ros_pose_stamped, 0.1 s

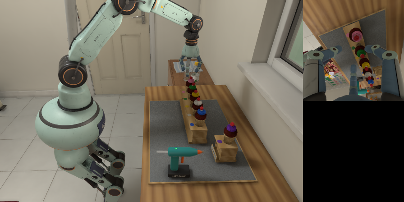R 532 165 1000, 0 0 -100, 63 -78 0, 65, tips 0 -41 146, 35 20 146, -35 20 147. Base. Camera 305 -843 1487, 1 83 -56, 100 -3 -3
pose: {position: {x: 0.5318, y: 0.1650, z: 0.9998}, orientation: {x: -0.943, y: -0.334, z: -0.001, w: 0.000}}
gripper: {position: 0.0653}
thumb: {thumb_x: 0.0000, thumb_y: -0.0406, thumb_z: 0.1464}
index: {index_x: 0.0352, index_y: 0.0200, index_z: 0.1462}
middle: {middle_x: -0.0354, middle_y: 0.0204, middle_z: 0.1466}
base: {forward: 0.0000, left: 0.0000, turn_left: 0.000}

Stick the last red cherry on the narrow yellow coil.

pose: {position: {x: 0.5504, y: 0.1895, z: 0.9528}, orientation: {x: -0.971, y: -0.238, z: 0.003, w: 0.002}}
thumb: {thumb_x: 0.0000, thumb_y: -0.0409, thumb_z: 0.1464}
index: {index_x: 0.0348, index_y: 0.0202, index_z: 0.1466}
middle: {middle_x: -0.0351, middle_y: 0.0205, middle_z: 0.1462}
base: {forward: 0.0002, left: 0.0000, turn_left: 0.000}
